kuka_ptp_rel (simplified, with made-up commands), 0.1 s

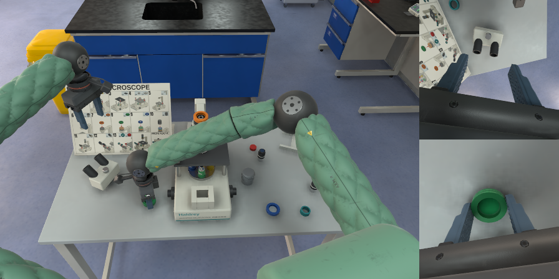R joints 111 -15 -116 87 -66 62 -14, 597 382 19, 0 0 -100, 97 26 0, 48. L joints -34 115 49 101 112 -97 -91, 690 525 342, 0 0 -100, -87 49 0, 61. Torso joints 579. Camera -24 206 950, 71 -5 -71, -6 -100 2

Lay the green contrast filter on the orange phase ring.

R: PTP_REL {A1 0.61, A2 0.31, A3 0.67, A4 0.16, A5 0.42, A6 0.64, A7 -0.13}
R: GRIP(38.1)
